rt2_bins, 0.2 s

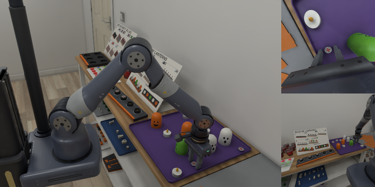R 539 -172 20, 0 0 -100, -17 99 0, 38. Base. Camera 108 -792 738, 26 84 -48, 96 -28 2

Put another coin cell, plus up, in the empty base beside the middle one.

0 128 128 128 128 128 128 212 128 128 128
